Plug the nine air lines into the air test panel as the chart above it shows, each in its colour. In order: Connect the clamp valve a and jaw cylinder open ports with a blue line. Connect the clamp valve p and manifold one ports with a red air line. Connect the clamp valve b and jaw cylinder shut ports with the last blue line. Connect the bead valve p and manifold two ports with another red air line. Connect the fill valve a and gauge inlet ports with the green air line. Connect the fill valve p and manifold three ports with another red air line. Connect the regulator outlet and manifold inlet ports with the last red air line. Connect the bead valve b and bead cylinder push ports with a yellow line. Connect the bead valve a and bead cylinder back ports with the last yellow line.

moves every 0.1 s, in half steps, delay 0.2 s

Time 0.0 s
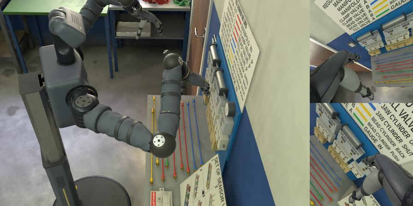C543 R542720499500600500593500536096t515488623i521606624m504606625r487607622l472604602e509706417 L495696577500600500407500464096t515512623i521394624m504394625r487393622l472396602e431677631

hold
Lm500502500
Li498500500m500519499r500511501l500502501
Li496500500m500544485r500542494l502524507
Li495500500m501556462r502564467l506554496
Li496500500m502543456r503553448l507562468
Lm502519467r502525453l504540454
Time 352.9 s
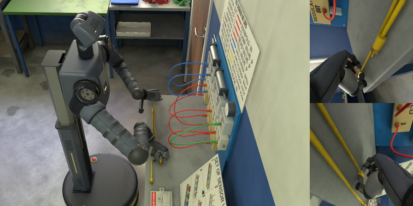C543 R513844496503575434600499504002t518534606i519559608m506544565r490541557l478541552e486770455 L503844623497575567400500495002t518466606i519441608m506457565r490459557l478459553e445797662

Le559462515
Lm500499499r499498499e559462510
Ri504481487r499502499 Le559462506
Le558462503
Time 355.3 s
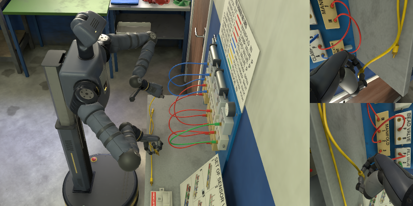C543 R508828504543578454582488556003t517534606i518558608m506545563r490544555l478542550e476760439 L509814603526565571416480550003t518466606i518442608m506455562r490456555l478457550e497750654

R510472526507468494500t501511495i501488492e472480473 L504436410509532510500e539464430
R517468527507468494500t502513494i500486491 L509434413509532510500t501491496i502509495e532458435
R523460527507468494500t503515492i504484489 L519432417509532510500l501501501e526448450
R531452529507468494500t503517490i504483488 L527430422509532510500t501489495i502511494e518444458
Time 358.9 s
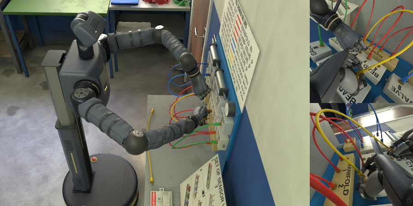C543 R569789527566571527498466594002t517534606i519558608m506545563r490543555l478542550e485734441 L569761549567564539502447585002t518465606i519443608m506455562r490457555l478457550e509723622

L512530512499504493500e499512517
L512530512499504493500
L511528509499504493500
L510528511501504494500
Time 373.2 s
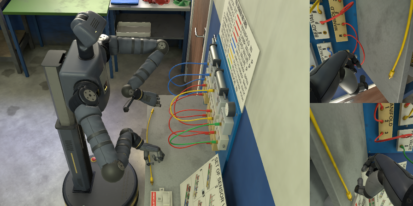C543 R506832481524575438596494529010t517529606i517565608m506544574r490541566l478539559e459766430 L502820588525569568408494540011t517471607i517435608m506457574r490459566l478461559e509747624

R483516449497526507500 L493566527489478495500
R486514466498518506500 L495546517492484499500
R492508483 L497524507
R496502494499504502500 L498508504
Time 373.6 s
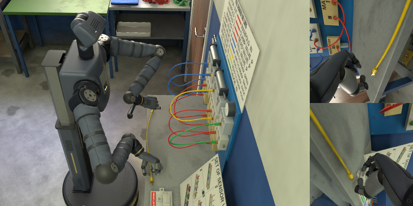C543 R501835469508574434599499511010t517529606i517565608m506544574r490541566l478539559e455764427 L501834595515574566403499523011t517471607i517435608m506457574r490459566l478461559e506759629

L499500502500500500500
R502500501500500500500
hold
R500502500 L501502498
R500514500500498500500 L502514496501502498500
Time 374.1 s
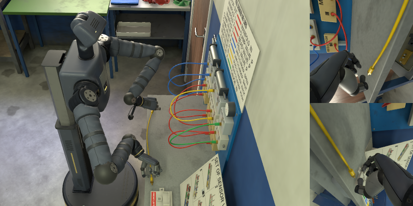C543 R501835468506574433600500509010t517529606i517565608m506544574r490541566l478539559e455764427 L500835595515574565403499522011t517471607i517435608m506457574r490459566l478461559e505759629

R500526500 L502526496499504497500
R499530502500498500500 L501530498498504499500
R499530502 L500528500e498510490
R500524500 L500526500
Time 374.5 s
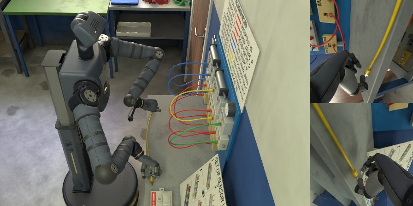C543 R501840468507574433599500510010t517529606i517565608m506544574r490541566l478539559e455766428 L501840595517574565403500524011t517471607i517435608m506457574r490459566l478461559e505762628

R500520500 L500520500
R499512502 L500512500
hold
hold
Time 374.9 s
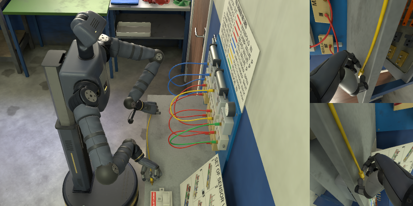C543 R501844468507574433599500510010t517529606i517565608m506544574r490541566l478539559e456768429 L501844595517574565403500525011t517471606i517435608m506457574r490459566l478461559e504764627

Rt501502500i501496500 L500502500t501496500i501504500
Rt501503500i501495500 Li501505500
hold
Rt500503500i500495500 Lt500497500i500505500
Ri500495500 Li500505500
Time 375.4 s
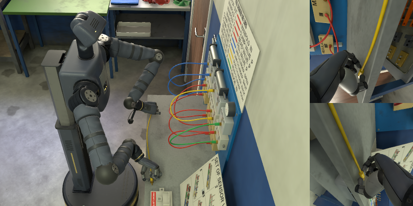C543 R501844468507574433599500510007t517531606i518562608m506544574r490541566l478539559e456768429 L501844594517574565403501525006t517468606i518437608m506457574r490459566l478461559e504764627

Rt500503500
Rt500499500i500499500 Lt500502500i500501500
Rt501506496i501493496m500500499r500500499l500500499 Lt501495497i501507497m500500499r500500499l500500499
Rt502513493i503487492m500500497r500500497l501500497 Lt502487492i503513492m501500497r500500497l501500497
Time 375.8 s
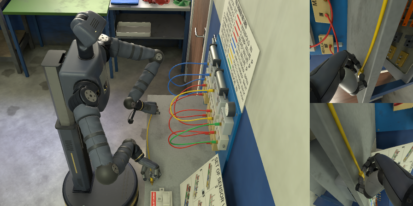C543 R501844468507574433599500510003t517533607i518559608m506544574r490541566l478539559e456768429 L501844594517575564403501525003t517467606i518440608m506457574r490459566l478461559e504764627

Rt503519489i504482488 Lt503481489i504518488
Rm500500497r500500497 Li503517489m500500497r500500497
Rt502519490i501481489m500500497r500500497l501501498 Lt502481490i502519489m500500497r500500497l501499498
Rt503519489m500500497l501500498 Lm500500497l501499498
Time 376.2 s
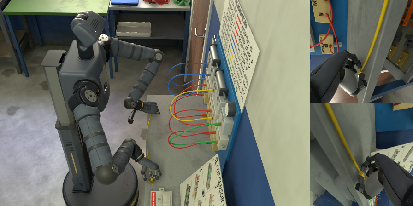C543 R501844468507574434599499510002t518534605i520559607m506544571r490540563l479539557e456768429 L501844595517575564403501524002t517466605i520441607m507457571r490459563l479461557e504764627

Rm500500497r500500497l500500498 Lm500500497r500500497l500500498
R499504497i503481488m500500497r500500497l500500498 Lt503481488m500500497l500500498
R499500497 L499500502m500500497r500499497l500500498
R498478499499498502500m500500497r500501497l500501498 L500478500500504500500
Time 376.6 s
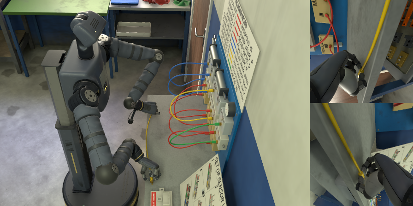C543 R501844468507574434599500510002t518534606i519558608m506544568r490540560l479540554e456768429 L501844594517575564403501525002t517466606i519441608m506457567r490459560l479460554e504764627

R499454502497494501500e497474486 L501454498498506499500m500499498r500499498l500499498
R501448507497486503500t502516490i503485490m500500497l500501498e499468487 L501444498495512496500t502484490i503515490m500499498r500499498
R502458512493478506500t501511493i502489493m500500497r500501498l500501498 L503450499493518495500t501489493i502511493m500499498r500499498l500499498
R504476515492472509500t501509495i502491495m500501498 L507464499492526492500t501492495i502509495m500499498l500499499
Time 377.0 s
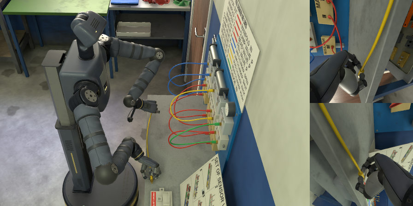C543 R501838469509574433599501514002t518534607i519558608m506544565r490541557l479541552e455763427 L501838594519575563404501528002t518466607i519442608m506456564r490459557l479460552e506759629

R507490520489468510500r499501499l500501499 L512476497491530492500r499499499e502466525
R510492533489466510500m500501500r499502500 L516474487488532493500e497470533
R510486548489464510500 L521466476488532493500e492474538
R511478561489464510500 L524456465489532491500t501490495i500509494e490478544
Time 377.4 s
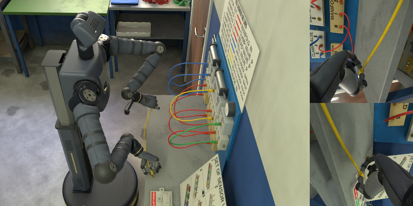C543 R502833472519570431594509534002t518534606i520558608m506545562r490542556l478542550e456761426 L503830593535577553411509546003t518466606i520442608m506455562r490457556l478458551e506751634

R511472570489464510500 L529448454489532491500m500500501e488478549
R513466582491464511500 L533440444487532490500t502488494i502511493e484480552
R515462587491466511500 L535436439486532492500t502486493i503513492e478488551
R517454586489466510500 L538434438488532493500t502484491i503515490e476490555
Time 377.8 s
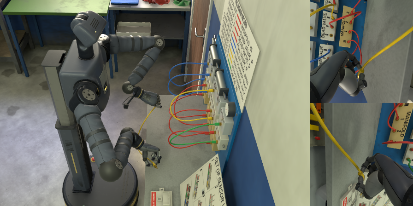C543 R505828486532566432580519556002t518534606i520558608m506545562r490543556l478542550e464762431 L510820584550578536425519564003t518466606i518442608m506455562r490457556l478458551e503746643

R521448583489464510500 L543434440487532490500t503483490i502517489e484474537
R528436571491464511500 L550438445487532490500t503481489i504518488
R536424557491466511500t501510495i500490494 L556444450487534490500
R542412540491468511500t502512494i501488493l500500501 L561452459488532493500
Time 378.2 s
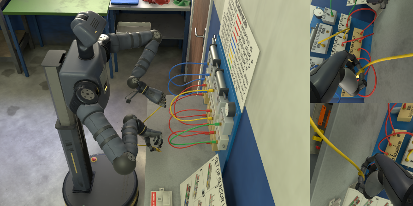C543 R510817504544564437561530573002t518534606i520558608m506545562r490543556l478542550e478759439 L518806570562577516444529577002t518465606i518442608m506455563r490457556l478458551e500741651

R547406527492468509500t502514492i502487491e523426503 L563460470490528493500
R551404509492472508500t502516491i503485490e506418487 L564468482490526493500
R553402494492476508500t502518490i502483489 L564476488489524495500
R557404490492478508500t502519488i504482487 L563482490489522495500e485496520
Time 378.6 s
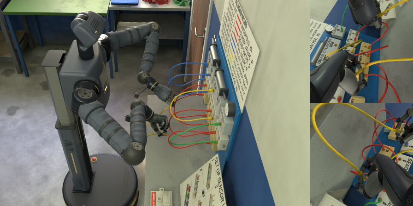C543 R520799512554563444540540583002t518534606i519558608m506545562r490544556l478542551e483744440 L532796561568573496464538585001t518465606i518442608m506455563r490457556l478458551e497732657

R560406493494478508500 L562484492492520494500e489502515
R566412498495476507500 L564484493492520494500e491516516
R575418504493476506500 L564486493491522496500e492526514
R584434517492476508500 L562490492491522496500
